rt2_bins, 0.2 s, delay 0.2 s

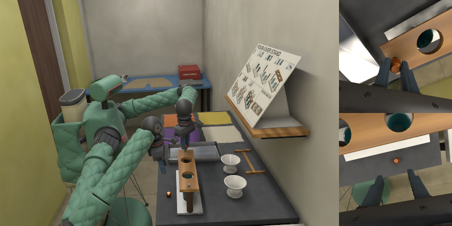R 393 -518 988, 18 -1 -98, -7 -100 0, 47. L 512 -356 996, 0 0 -100, -71 -71 0, 21. Base. Camera 398 -1450 1626, 4 93 -38, 100 -6 -6

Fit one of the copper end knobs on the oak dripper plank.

0 128 128 128 128 128 128 145 128 128 128 129 130 128 254 128 128 128
